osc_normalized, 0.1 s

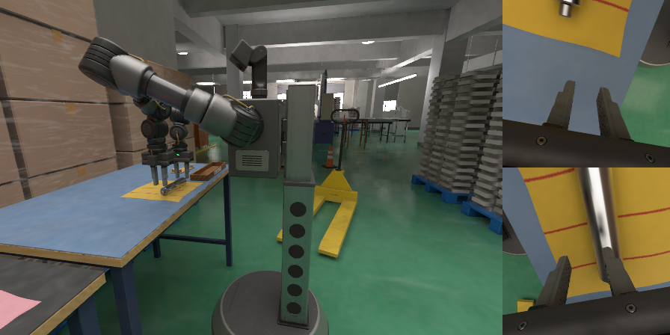R 432 -37 865, 0 0 -100, 100 -1 0, 39. L 416 164 894, 0 0 -100, -100 0 0, 28. Base. Camera -108 933 1156, 20 -95 -23, -98 -20 -1

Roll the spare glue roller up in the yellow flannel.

[-0.069, -0.068, -0.006, 0.000, 0.000, 0.000, 0.50, -0.046, -0.116, -0.043, 0.001, -0.001, -0.007, 0.49, 0.000, 0.000, 0.000]
